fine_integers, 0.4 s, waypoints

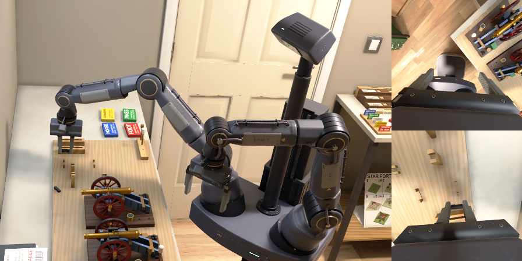R 257 -720 58, 0 -1 -100, 64 -77 1, 29. L 372 -65 251, 0 0 -100, 0 -100 0, 110. Base. Camera 1512 482 1208, -76 -41 -50, -54 83 14
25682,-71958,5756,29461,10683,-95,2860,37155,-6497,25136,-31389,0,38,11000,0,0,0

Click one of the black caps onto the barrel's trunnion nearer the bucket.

28123,-57179,11773,29314,11215,-137,72,37155,-6487,25134,-31406,0,18,11000,-2,-1,-1
